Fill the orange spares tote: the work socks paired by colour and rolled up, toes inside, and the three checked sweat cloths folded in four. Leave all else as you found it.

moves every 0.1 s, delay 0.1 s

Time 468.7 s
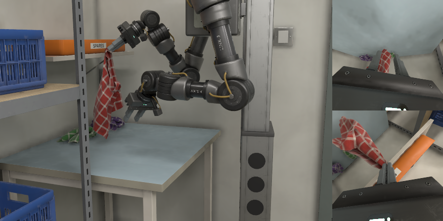C510 R436505661421559486469441426002e520536690 L461572617455575549418488444036e551537550

hold
hold
hold
hold
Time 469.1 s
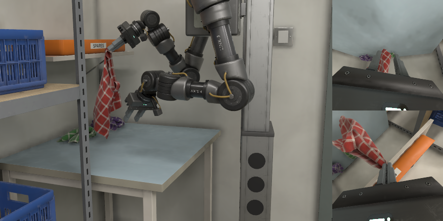C510 R436505661421559486469441426002e520536690 L461572617455575549418488444036e551537550

hold
hold
R500500500497502500500
R500501500494505499500
R500502499490508497500
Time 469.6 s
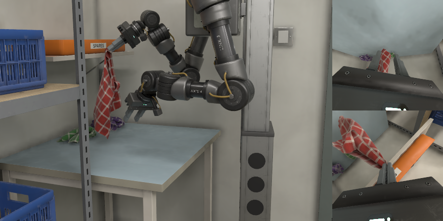C510 R436506661420559486468439428002e520536690 L461572617455575549418488444036e551537550

R499504499487510496500
R499504499485511496500
R500504499485512496500
R500503499485513496500
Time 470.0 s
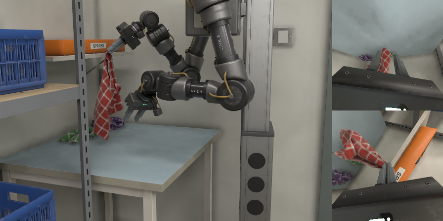C510 R436507660422560486456430444002e521536688 L461572617455575549418488444036e551537550

R500503499485512496500
R500503499485512496500
R500504499485512496500
R499503499485512496500
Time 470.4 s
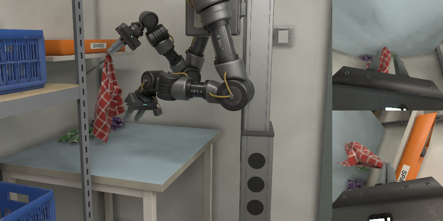C510 R436508660423562487444424468002e521537686 L461572617455575549418488444036e551537550

R499503499485512496500
R500503499485512497500
R500504499485513497500
R500504499485512497500
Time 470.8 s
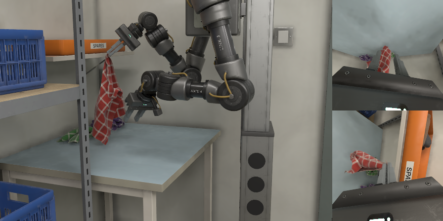C510 R435510659424563487437423497002e522537684 L461572617455575549418488444036e551537550

R500503499485512496500
R500503499486512496500
R500503499486513496500
R499503499486513497500
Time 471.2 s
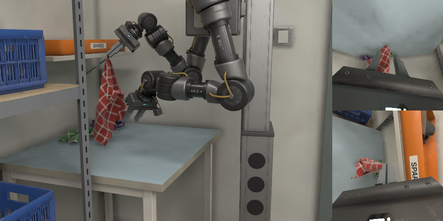C510 R435511659425564487434428523002e522537682 L461572617455575549418488444036e551537550

R499503499485512497500
R500503499485512497500
R500503499485512497500
R500502499488510497500
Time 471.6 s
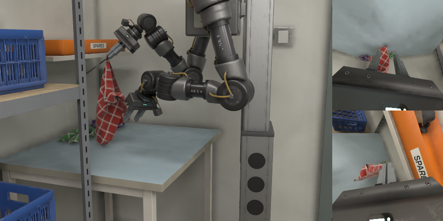C510 R435512659425565486437437544002e523537681 L461572617455575549418488444036e551537550

R500502499491508498500
R500501500495505499500
R500501500497503499500
R500500500
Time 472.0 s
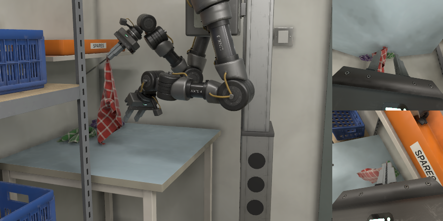C510 R435513659425565486440444557002e523537681 L461572617455575549418488444036e551537550

hold
hold
hold
hold
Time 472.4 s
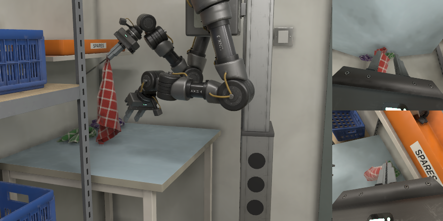C510 R435513658426566486440445558002e523537681 L461572617455575549418488444036e551537550

hold
hold
hold
hold
